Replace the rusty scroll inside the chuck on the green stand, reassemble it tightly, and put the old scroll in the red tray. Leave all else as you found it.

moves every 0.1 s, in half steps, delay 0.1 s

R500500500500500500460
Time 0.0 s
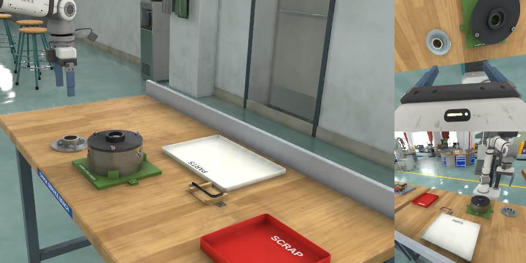C520 R403588569499600500551500414110e358519488

R505512496498502501460
R515530490500506503460
R533552479497514505500
R549568468495520510500
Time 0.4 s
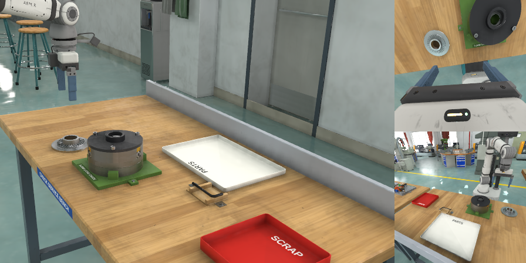C520 R406592567498600500548501412108e358519489

R570560455493528514460
R587536442493536517460
R598514436495542518460
R599504434494542521460
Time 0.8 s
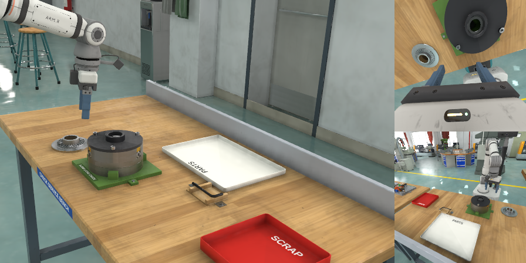C520 R421602557487599497527500404072e366520493

R602500435497542521462
R602498437498542523500
R602498437500544521500
R600498439500542521500
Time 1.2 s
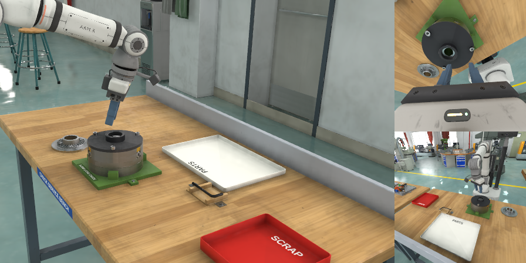C520 R443602544470595502497501400036e381524496

R600504439503542521500
R602514440504542520500
R600526441506542519500
R597536444507540517500
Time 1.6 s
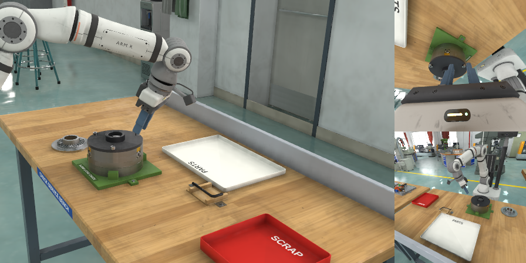C520 R464604532458590515466500406030e400532494

R596544445510538518500
R597546447512538516500
R597546447512540516500
R596546448512540514500
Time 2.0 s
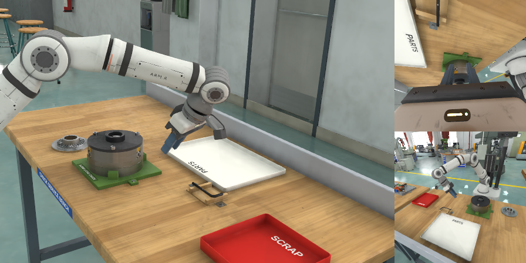C520 R485613521454582534441500419030e419545488

R594546450513538512500
R591542452513536512500
R576534460511530509500
R556526470510522505500
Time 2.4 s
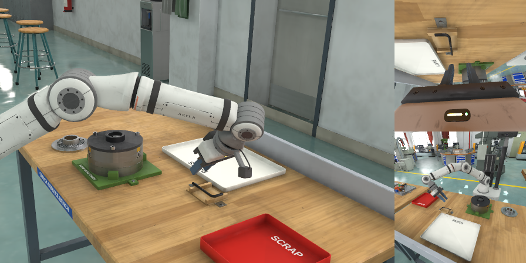C520 R505622510458574553422499438030e436564479

R531512484507514502500
R515506492
R503500500500502500500
hold
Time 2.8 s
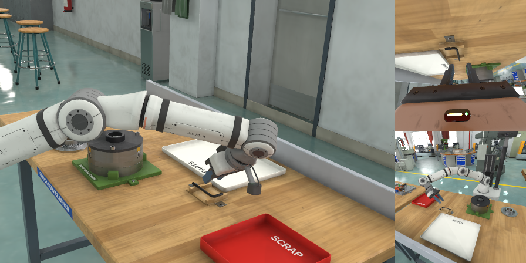C520 R511624507461571559417500445030e441573474

hold
hold
R500520506
R499540514500498500500
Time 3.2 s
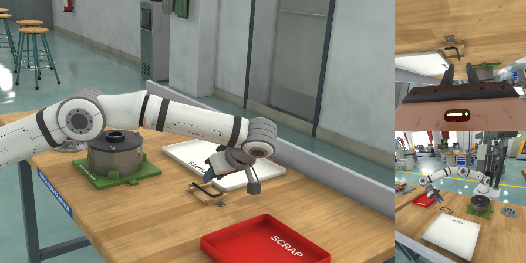C520 R511625507461571559416500445030e441573474

R494556524
R491558526500498500500
R486548526
R487534522
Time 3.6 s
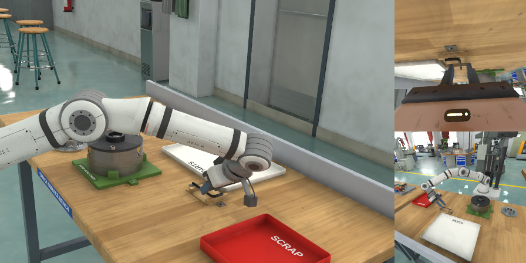C520 R509636512460571558417500444030e442574476

R491514514
hold
R500500500
R500500500500500500470
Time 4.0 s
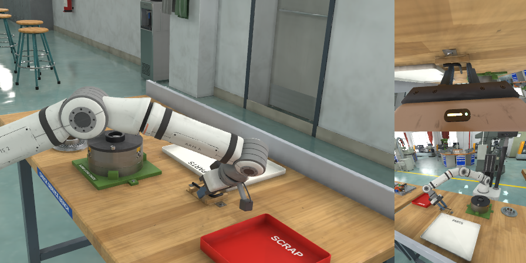C520 R508639515460571558417500444030e441573478

hold
hold
hold
hold
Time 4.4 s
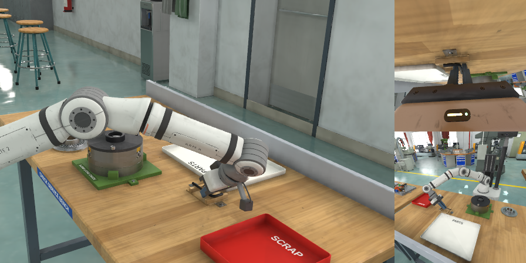C520 R508639515460571558417500444007e441573478

hold
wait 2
R499478498
R493458501497500497500
R471440509486500491500
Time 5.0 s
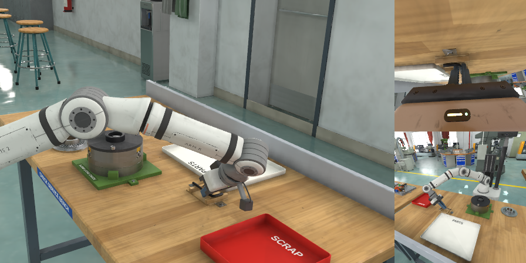C520 R508638515460571558417500444006e441573478

R449436521476500484500
R430434527467498478500
R420436527462498475500
R414438530459500475500
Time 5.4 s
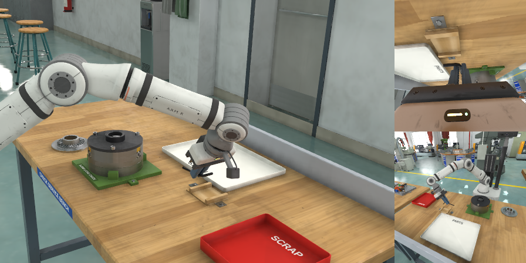C520 R498626518468582547417500444006e427553483

R414436530458500473500
R416436528459500475500
R417436530461500473500
R414440530457500472500
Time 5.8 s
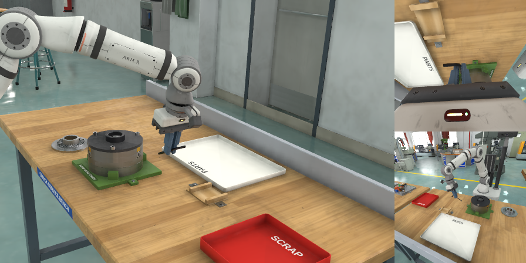C520 R480613524486597520417500444006e402532489

R413444528451500468500
R413456528444500464500
R413468528439500460500
R417480527436500460500
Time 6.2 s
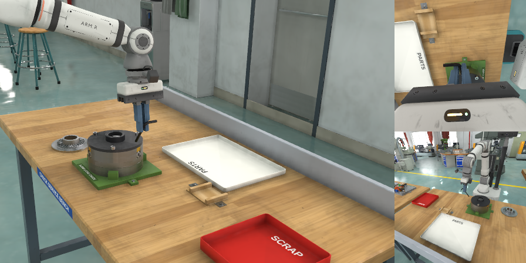C520 R462601530510599486417500444006e378523492

R425486523439500460500
R442490519450500467500
R458492513465502475500
R478498506481502487500
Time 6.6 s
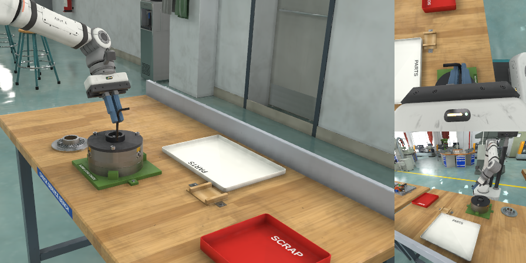C520 R446598535535578448418499443006e369522498

R493502501
hold
R503502500500500500500
hold
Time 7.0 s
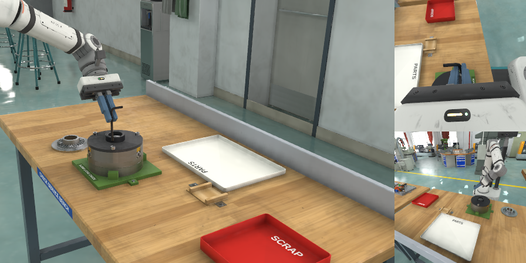C520 R444598535539571441417499444006e369522500

R500500500
R500500500
R498508501
R498518504
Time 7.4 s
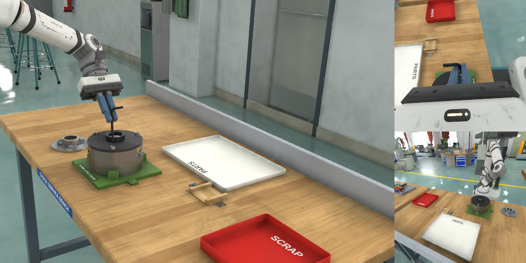C520 R444598535539571441417499444006e369522500

R498518504
R498512501
R500506500
R500504500
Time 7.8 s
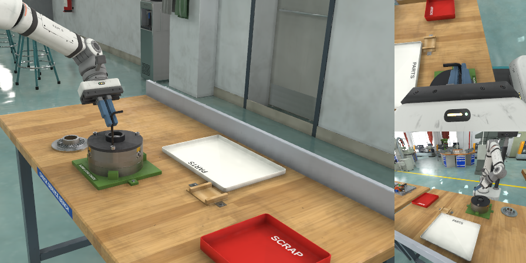C520 R443602536539571441417499444006e370523502

R500504500
hold
R500502500
R500504500
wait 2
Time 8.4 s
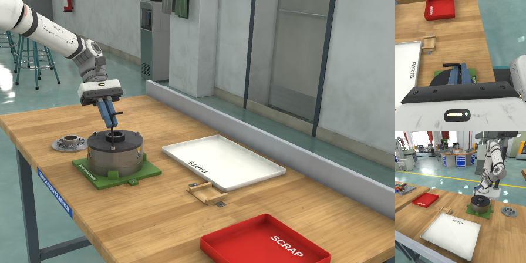C520 R443602536540570441417499444006e370523502

R502504499501500502500
R503502497
R503502495
R503502495
R503502495
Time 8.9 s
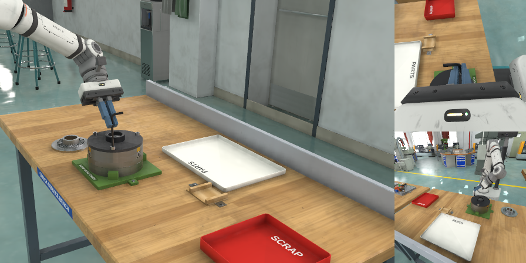C520 R444602536539571442417499444006e370523502

R503500497500498500500
R503502497500492500500
R502502499499488498500
R502504499499500498500
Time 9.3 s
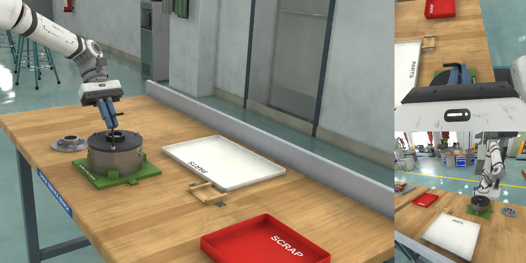C520 R444603535540572443419499442006e369522501

R500504497499516498500
R502504499499516498500
R502502499499506498500
R502500499
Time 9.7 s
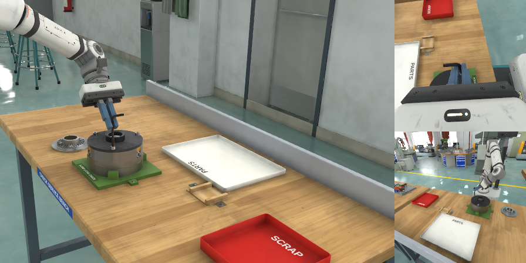C520 R444603535537571441416499446006e371523502

hold
hold
hold
R500502500500500500526
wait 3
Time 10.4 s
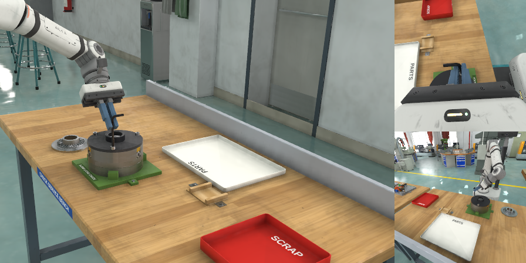C520 R444604535537571441416499446009e371523503

hold
hold
R497500503
R489498518
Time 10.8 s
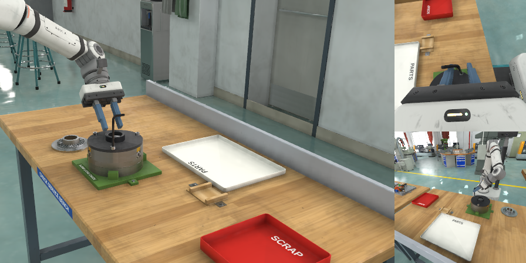C520 R444604535537571441416499446032e371523503

R479492534501496502514
R478474538509472508500
R483454529520446517500
R492446512527426527500
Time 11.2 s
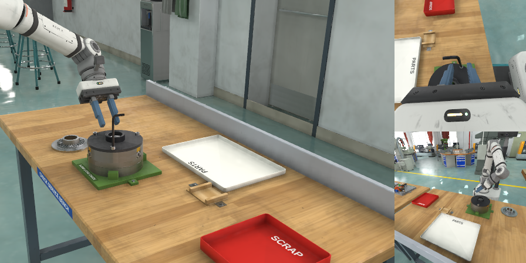C520 R441602541540574445420498440034e368522502

R501454504526414536500
R510470496520412538500
R515484492513416539500
R518496490507418542500
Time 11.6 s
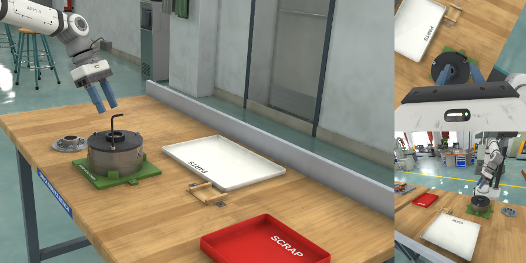C520 R440592542541590484466499406046e357518484

R518500487500418543500
R515500484496416541500
R514512485492424536500
R512526484489434530500
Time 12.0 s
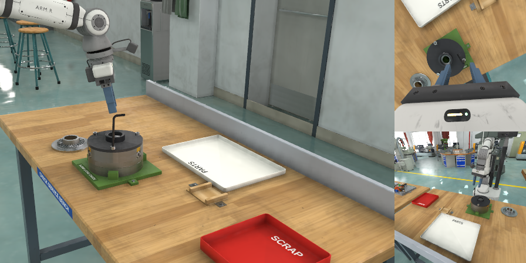C520 R444592540515599503525499403046e361518484

R506538489492458518500
R502542496495484507500
R499528498
R499512498500500500460
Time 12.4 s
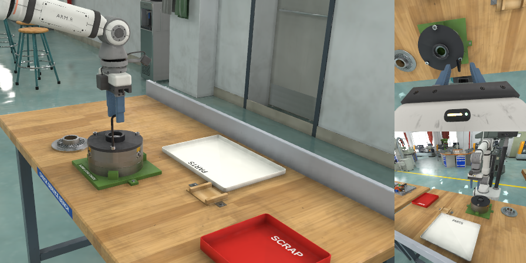C520 R445598538500600500554500416046e369520488

R500500500500500500460
R500498500500500500460
R500500500500500500465
hold
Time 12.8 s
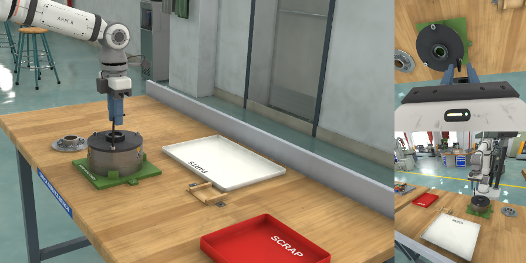C520 R445600538500600500554500416026e369520489

hold
hold
hold
hold
hold
